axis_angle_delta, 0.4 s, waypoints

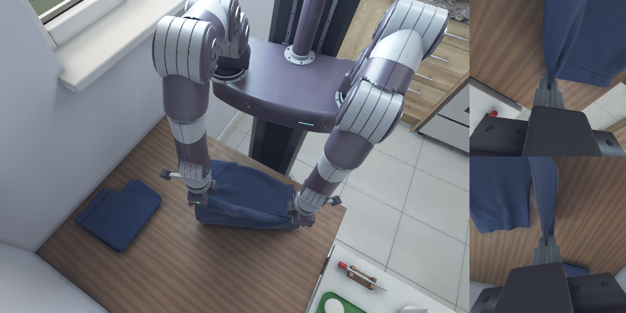R 381 -153 186, 0 0 -100, 96 27 0, 3. L 316 138 106, 0 0 -100, -96 -28 0, 4. Base. Camera 641 14 957, -49 -14 -86, -32 95 3

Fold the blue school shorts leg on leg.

right position: 3.1 0.0 0.0; rotation: 0.45 -0.66 -0.60 0.2; gripper: 0.1
left position: 3.2 0.0 0.0; rotation: 0.25 -0.93 0.28 0.1; gripper: 0.2
base: -2.9 0.0 0.0
